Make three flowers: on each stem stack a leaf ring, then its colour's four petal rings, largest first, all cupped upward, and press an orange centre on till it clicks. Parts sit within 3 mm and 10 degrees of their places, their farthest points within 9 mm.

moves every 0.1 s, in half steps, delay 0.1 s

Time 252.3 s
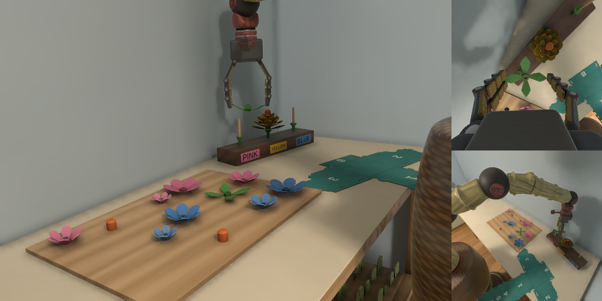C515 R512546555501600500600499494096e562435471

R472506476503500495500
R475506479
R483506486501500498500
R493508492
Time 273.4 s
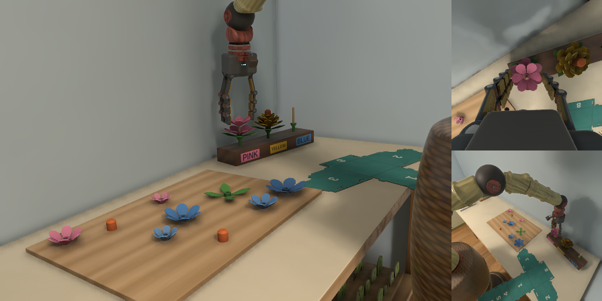C515 R506555551496599509590500544070e559434467

R502516496
R501510498502500501515
R501504498
R502502496
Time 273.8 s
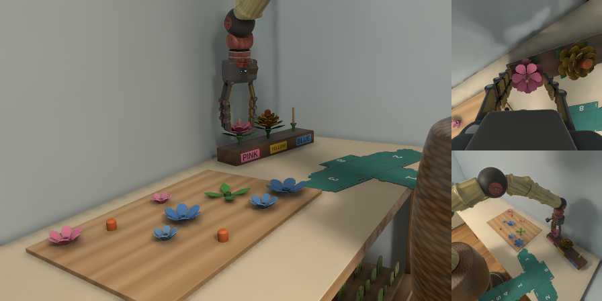C515 R506559551495599510590500544070e559436468

Re489510512
R501498498
hold
hold
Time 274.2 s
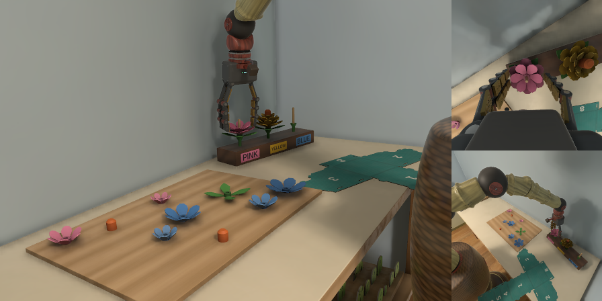C515 R506560551495599510590500544086e559436468

hold
hold
hold
hold
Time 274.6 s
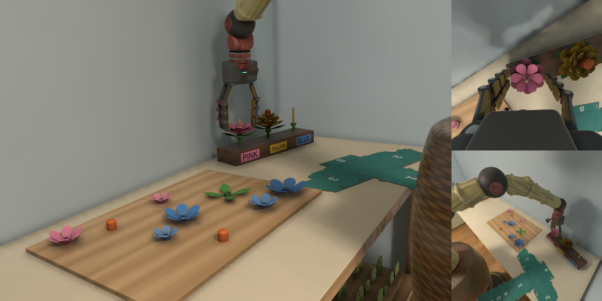C515 R506560551495599510590500544085e559436468

hold
R501494498
R502484496
R500470496
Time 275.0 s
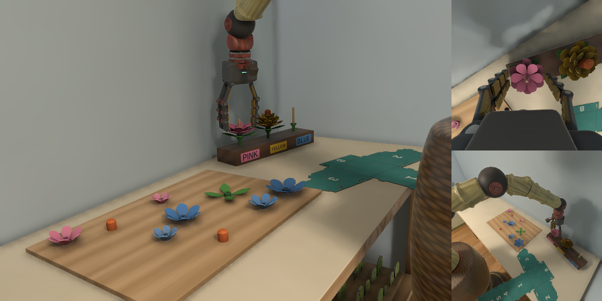C515 R506559551495599510590500544085e559436468

R496464491
R490466481498498499488
R475476454498496499500
R458484431498494499500
